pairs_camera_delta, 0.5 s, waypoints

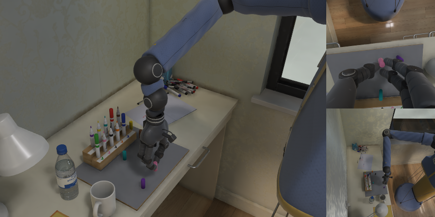R -32 186 1214, -3 82 56, -67 40 -62, 3, tips 0 -13 177, 15 17 179, -15 8 177. Base. Camera 922, 3 -83 -56

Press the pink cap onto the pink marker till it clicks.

position x=-4 y=-6 z=-2 rotation rx=-0.3 ry=-7.3 rz=-6.2 grip=-3 thumb thumb_x=+0 thumb_y=+10 thumb_z=-4 index index_x=+0 index_y=-13 index_z=-5 middle middle_x=+0 middle_y=-5 middle_z=-2 | base forward=+0 left=+0 turn_left=+0.0
